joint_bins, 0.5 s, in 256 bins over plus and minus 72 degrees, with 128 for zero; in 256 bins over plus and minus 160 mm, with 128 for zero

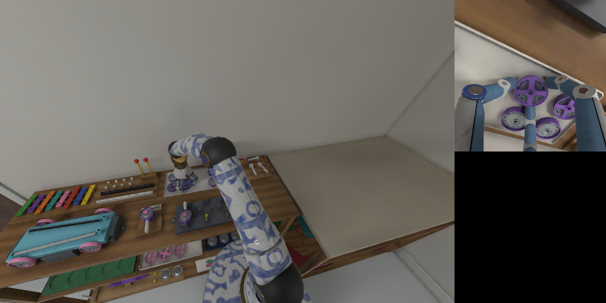R joints -17 49 14 77 -11 55 -52, 564 239 799, -1 1 -100, 9 100 1, 50, tips 0 -32 146, 29 17 146, -29 17 146. Torso joints 453. Base. Camera 22 133 1485, 73 -17 -66, -22 -98 0

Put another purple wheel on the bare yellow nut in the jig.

130 116 130 138 129 131 127 63 128 128 128 128 128 128 128 128 128 128 128 128 128
